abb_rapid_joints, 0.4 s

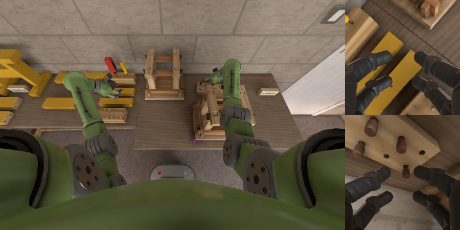R joints 13 30 23 40 45 -86 -111, 721 -259 117, 42 24 -88, -51 86 -1, 28, tips 18 -22 146, 18 22 147, -18 21 146, -18 -22 147. L joints 29 -14 76 44 60 -103 43, 583 339 201, 50 -25 -83, -73 -63 -25, 27, tips 19 21 147, 18 -21 147, -18 -21 147, -18 21 147. Torso joints 790. Base. Head 0 63. Camera 98 -1 817, 45 0 -89, 0 -100 0
T_ROB_R: MoveAbsJ [12.6,30.1,22.8,40.4,44.6,-85.7,-110.8], vmax, fine, tool0;
T_ROB_R: g_MoveTo 27.7;
T_ROB_R: Set_thumb [18.4,-21.8,146.5];
T_ROB_R: Set_index [18.4,21.9,146.5];
T_ROB_R: Set_middle [-18.4,21.2,146.4];
T_ROB_R: Set_ring [-18.4,-21.6,146.7];
T_ROB_L: MoveAbsJ [28.8,-14.3,75.6,44.0,59.7,-102.6,42.6], vmax, fine, tool0;
T_ROB_L: g_MoveTo 26.6;
T_ROB_L: Set_thumb [18.9,21.4,146.8];
T_ROB_L: Set_index [18.4,-21.2,146.8];
T_ROB_L: Set_middle [-18.4,-21.2,146.6];
T_ROB_L: Set_ring [-18.4,20.8,146.7];
Set_torso [790.3];
Set_base [0.0,0.0,0.0];
Set_head [0.0,63.0];

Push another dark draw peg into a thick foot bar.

T_ROB_R: MoveAbsJ [13.2,30.5,21.6,39.4,45.4,-83.2,-112.7], vmax, fine, tool0;
T_ROB_R: g_MoveTo 27.8;
T_ROB_R: Set_index [18.4,21.8,146.6];
T_ROB_R: Set_middle [-18.4,21.0,146.4];
T_ROB_R: Set_ring [-18.4,-22.0,146.7];
T_ROB_L: MoveAbsJ [28.8,-14.3,76.3,44.0,59.9,-103.3,43.2], vmax, fine, tool0;
T_ROB_L: Set_thumb [19.0,21.6,146.9];
T_ROB_L: Set_index [18.4,-20.4,146.9];
T_ROB_L: Set_middle [-18.4,-21.4,146.7];
T_ROB_L: Set_ring [-18.4,20.1,146.0];
Set_torso [785.6];
